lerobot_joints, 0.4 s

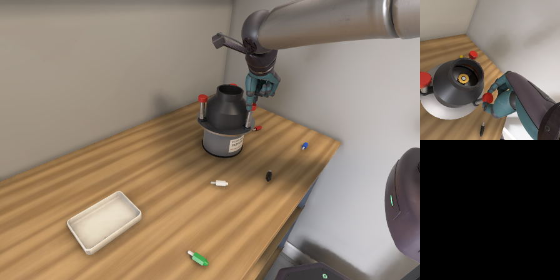R joints -60 52 -73 100 16 54 75, 521 -19 195, 1 0 -100, 12 -99 0, 11, tips 15 30 124, 15 66 125, 7 45 63, -10 43 55, -22 42 50. Torso joints 709. Base. Camera 307 546 483, 42 -70 -58, -82 -56 8
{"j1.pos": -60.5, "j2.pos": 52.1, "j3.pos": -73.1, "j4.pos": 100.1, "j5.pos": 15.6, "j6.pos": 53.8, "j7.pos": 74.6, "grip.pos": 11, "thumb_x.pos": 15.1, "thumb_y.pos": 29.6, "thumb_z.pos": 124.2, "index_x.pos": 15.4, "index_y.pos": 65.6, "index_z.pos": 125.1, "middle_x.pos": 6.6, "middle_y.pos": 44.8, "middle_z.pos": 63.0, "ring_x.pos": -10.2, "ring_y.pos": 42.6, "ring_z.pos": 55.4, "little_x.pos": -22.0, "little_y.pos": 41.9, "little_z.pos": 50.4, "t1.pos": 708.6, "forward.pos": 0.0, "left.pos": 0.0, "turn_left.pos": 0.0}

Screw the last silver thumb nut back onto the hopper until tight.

{"j1.pos": -45.7, "j2.pos": 64.2, "j3.pos": -73.9, "j4.pos": 78.4, "j5.pos": 26.4, "j6.pos": 93.7, "j7.pos": 110.6, "grip.pos": 0, "thumb_x.pos": 17.8, "thumb_y.pos": 45.9, "thumb_z.pos": 119.6, "index_x.pos": 17.9, "index_y.pos": 50.1, "index_z.pos": 120.0, "middle_x.pos": 6.6, "middle_y.pos": 44.9, "middle_z.pos": 63.0, "ring_x.pos": -10.5, "ring_y.pos": 42.1, "ring_z.pos": 55.8, "little_x.pos": -21.6, "little_y.pos": 41.9, "little_z.pos": 50.3, "t1.pos": 708.6, "forward.pos": 0.0, "left.pos": 0.0, "turn_left.pos": 0.0}
